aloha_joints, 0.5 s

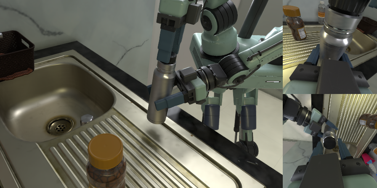R joints -24 -3 -45 95 -21 70 -77, 282 -420 1018, 2 -5 -100, 85 -52 4, 50. L joints -35 69 23 85 -30 -21 -21, 285 -437 889, 18 -94 -30, -98 -19 0, 59. Torso joints 290. Camera 740 -529 1235, -80 9 -59, 7 100 7
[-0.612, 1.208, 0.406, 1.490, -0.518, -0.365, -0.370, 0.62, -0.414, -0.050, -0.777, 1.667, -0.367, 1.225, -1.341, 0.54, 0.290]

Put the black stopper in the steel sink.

[-0.611, 1.206, 0.406, 1.491, -0.518, -0.365, -0.370, 0.53, -0.338, -0.045, -0.705, 1.667, -0.361, 1.227, -0.005, 0.54, 0.290]
